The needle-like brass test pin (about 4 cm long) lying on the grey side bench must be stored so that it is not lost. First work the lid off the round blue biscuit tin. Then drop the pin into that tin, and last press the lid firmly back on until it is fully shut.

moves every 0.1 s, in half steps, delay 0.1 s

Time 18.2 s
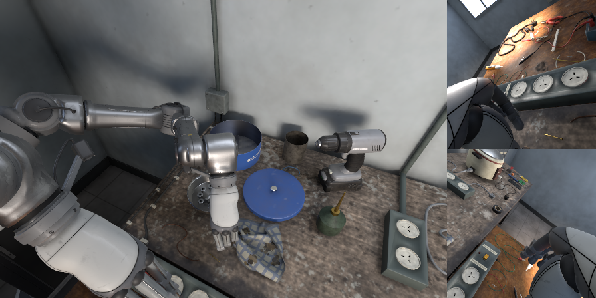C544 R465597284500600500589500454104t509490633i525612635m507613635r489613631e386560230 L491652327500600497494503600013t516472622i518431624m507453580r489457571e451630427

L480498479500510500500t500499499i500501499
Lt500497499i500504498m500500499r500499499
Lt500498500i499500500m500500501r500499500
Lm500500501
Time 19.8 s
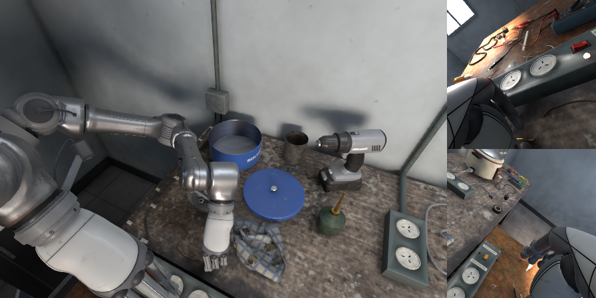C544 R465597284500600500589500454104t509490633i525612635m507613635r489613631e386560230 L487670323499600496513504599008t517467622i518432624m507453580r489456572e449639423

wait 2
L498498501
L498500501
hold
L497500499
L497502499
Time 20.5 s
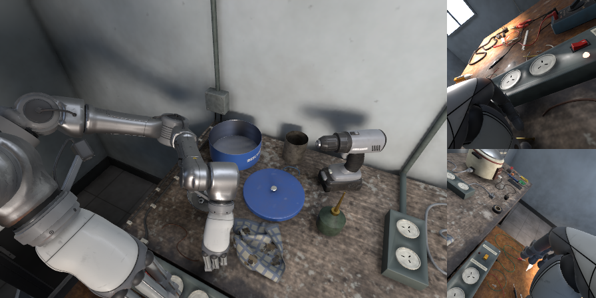C544 R465597284500600500589500454104t509490633i525612635m507613635r489613631e386560230 L487671323499600496513504599008t517467622i518432624m507453580r489456572e449639423

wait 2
Lt500498500i500502500
Lt501495500i500505500
hold
Lt501495500i501505500
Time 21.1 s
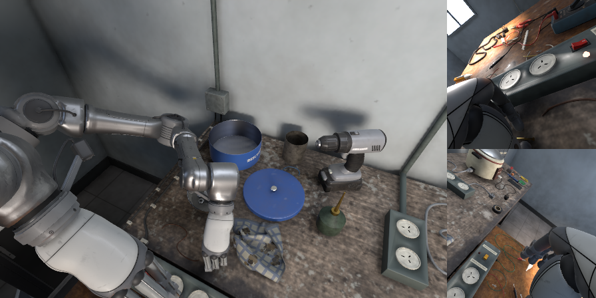C544 R465597284500600500589500454104t509490633i525612635m507613635r489613631e386560230 L487671323499600496513504599005t517465622i519433624m507453580r489456572e449639423

Lt501495500i501505500
Lt501495500
Lt501495500i500505500
Lt501495500i500504500
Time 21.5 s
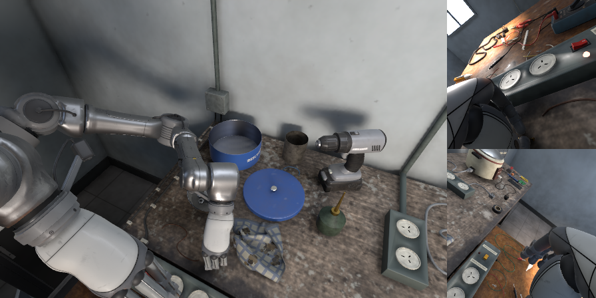C544 R465597284500600500589500454104t509490633i525612635m507613635r489613631e386560230 L487671323499600496513504599000t518458622i519439624m507453580r489456572e449639423

Li500504500
Lt500499500i500501500
Lt501496498i501505498m500500498r500500498
Lt501493497i501508497m500500496r500500497
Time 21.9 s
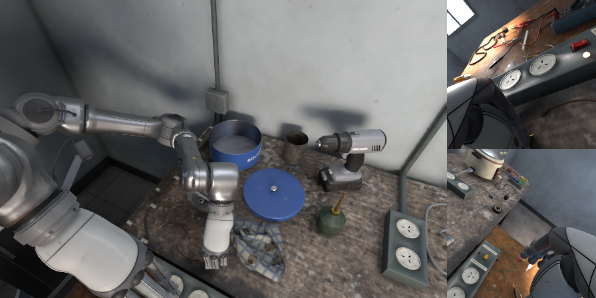C544 R464597284500600500589500454104t509490633i525612635m507613635r489613631e386560230 L487671323499600496513504599000t519455623i519441624m507453580r489456572e449639423

Lt501492496i501508496r500500497
L497498499t501492497m500500497r500500497
L497494499t501492497m500500497r500500497
L497486499t501492497m500500497r500500497
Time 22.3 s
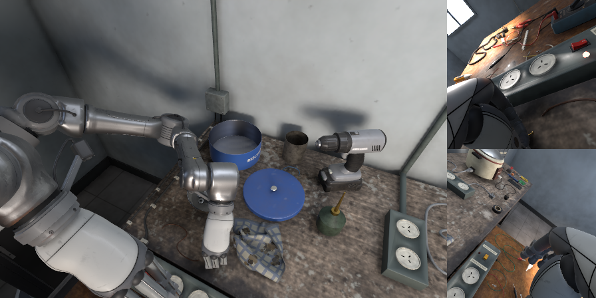C544 R464597284500600500589500454104t509490633i525612635m507613635r489613631e386560230 L487671323499600496513504599000t519455622i519443623m507453577r489456569e449639423

L498478501t501492497m500500497r500499497
L498470501t501492497m500500497r500499497
L497464499t501492497m500500497r500499497
L497462499t501492497m500500497r500499497
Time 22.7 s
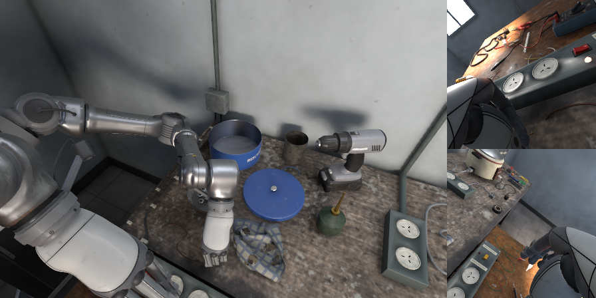C544 R465597284500600500589500454104t509490633i525612635m507613635r489613631e386560230 L487667323499600496513504599000t519455622i519443623m507453573r489455564e450637423

L497474499t501492497m500500497r500499497
Lt501492497m500499498r500499498
Lt501492497m500499498r500499499
L498498501t501492497m500499499
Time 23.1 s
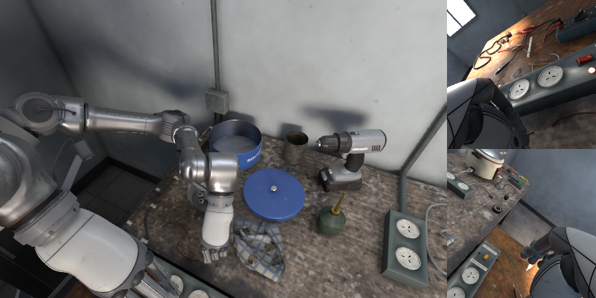C544 R465597284500600500589500454104t509490633i525612635m507613635r489613631e386560230 L487662323499600496513504599000t519454622i519443623m507453569r489454561e451635423

L498492501t501492497m500499499
L498470501t501492497
L499448504t501492497
L505436515500496500500
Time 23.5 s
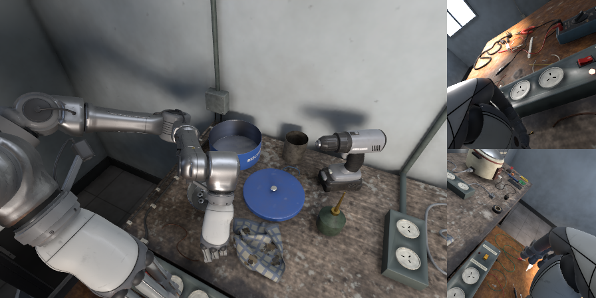C544 R465597284500600500589500454104t509490633i525612635m507613635r489613631e386560230 L487660323499600496513504599000t519454622i519442623m507451568r489453560e452634423

L513438527500490500500
L522450541502486499500t501492496
L528462552502484499500t501492496
L530474557502482499500t501492496
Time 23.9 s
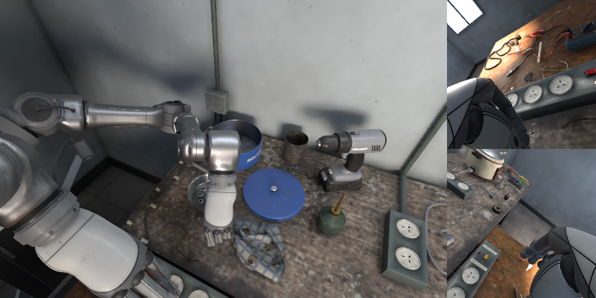C544 R464597284500600500589500454104t509490633i525612635m507613635r489613631e386560230 L489649328500600496508504600000t519454622i519442623m507451568r489453560e453627427

L533480559502482499500t501492497
L533482559503482501500t501492497
L533480559503480501500t501492497
L529480560502480499500t501492497
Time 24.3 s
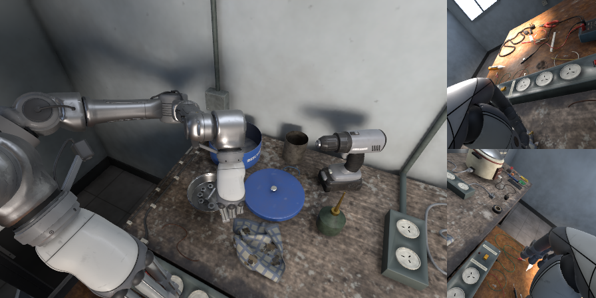C544 R465597284500600500589500454104t509490633i525612635m507613635r489613631e386560230 L498643342500600498493502600000t519454622i519442623m507451568r489453560e450622435

L528480562502480499500t501492497
L524482564502480499500t501492497
L520482565502480499500
L516484566502480499500
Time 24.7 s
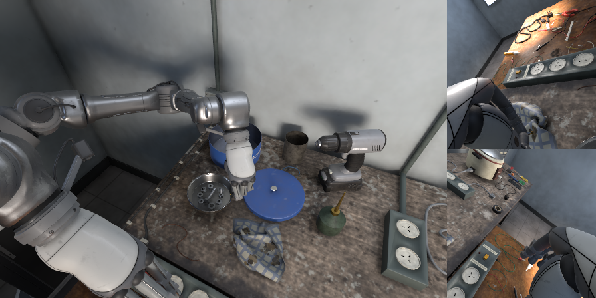C544 R465597284500600500589500454104t509490633i525612635m507613635r489613631e386560230 L504640355500600498478501598000t519454622i519442624m507451568r489453560e447618443

L511484568502480499500
L504484568502480499500t501492496
L500486570502480499500t501492496
L496486569502480499500t501492496
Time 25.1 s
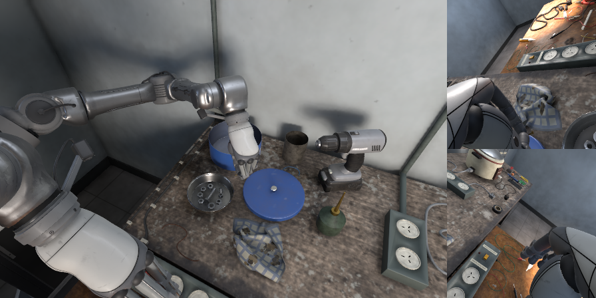C544 R465597284500600500589500454104t509490633i525612635m507613635r489613631e386560230 L507637370500600499464501593000t519454622i519442624m507451568r489453560e440614453

L492488568500480500500t501492497
L486490570501480502500t501492497
L482490570503480501500t501492497
L479490568502482499500t501492497
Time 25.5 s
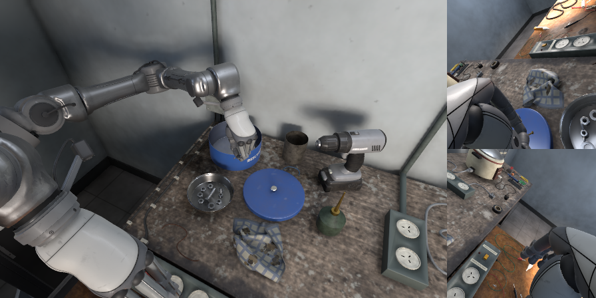C544 R465597284500600500589500454104t509490633i525612635m507613635r489613631e386560230 L506635385500600499450501587000t519454622i519442624m507451568r489453560e431608463

L476490567500482500500t501492497
L476490567500482500500t501492497
L475492568503480501500
L475492568503480501500
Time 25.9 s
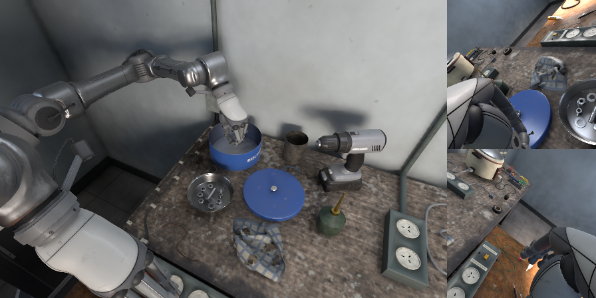C544 R464597284500600500589500454104t509490633i525612635m507613635r489613631e386560230 L502633400501600499438501579000t519454622i519442624m507451568r489453560e419602473

L475492568501482502500t501492496
L476492567501482502500t501492496
L476494565503482501500t501492496
L478494560502484499500t501492497
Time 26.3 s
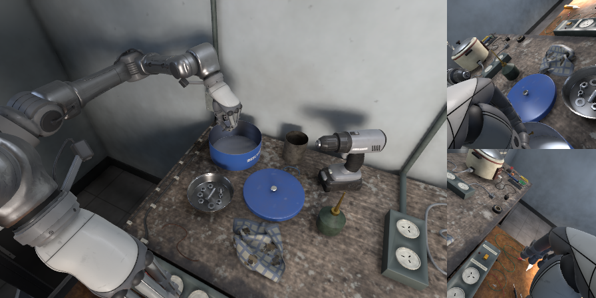C544 R465597284500600500589500454104t509490633i525612635m507613635r489613631e386560230 L497631415500600499428501569000t519454622i519442624m507451568r489453560e408605479

L481494551501486502500t501492497
L487494530501492502500t501492497
Lt501492497
Lt501492497
